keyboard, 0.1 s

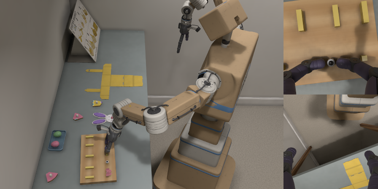R 288 1062 1600, 0 100 0, -43 0 -90, 126, tips 0 -74 146, 0 74 147. L -130 1299 1009, -34 94 -1, -3 0 100, 18, tips 0 17 130, 0 -17 131. Base. Camera 1327, 3 68 73, 100 -4 0

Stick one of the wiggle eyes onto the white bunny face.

L> x5 thumb 0 -5 0 index 0 5 0
